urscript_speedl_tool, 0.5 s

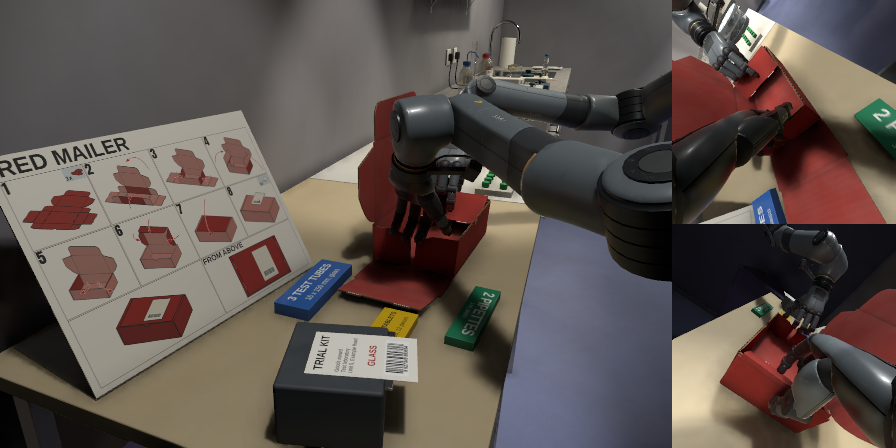R 232 344 1010, -9 98 -19, -46 -22 -86, 21, tips 17 21 124, 26 72 125, 6 44 75, -13 40 66. L 112 339 773, -27 95 -13, -33 -22 -92, 0, tips 66 -95 80, 27 -81 105, 6 -85 111, -16 -79 106. Base. Camera 404, 0 36 93, 100 1 0

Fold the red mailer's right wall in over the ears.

speedl(in_tool([0.000, -0.013, 0.009, 0.10, -0.01, 0.00]), a=5) # right
rq_move(255) # right
set_thumb([0.000, 0.009, -0.001]) # right
set_index([-0.002, -0.008, -0.001]) # right
set_middle([0.000, 0.000, -0.007]) # right
set_ring([0.000, 0.000, -0.006]) # right
speedl(in_tool([0.000, 0.000, 0.000, 0.00, 0.00, 0.00]), a=5) # left
rq_move(255) # left
set_thumb([0.000, 0.000, 0.000]) # left
set_index([0.000, 0.000, 0.000]) # left
set_middle([0.000, 0.000, 0.000]) # left
set_ring([0.000, 0.000, 0.000]) # left
set_base([0.000, 0.000, 0.002])
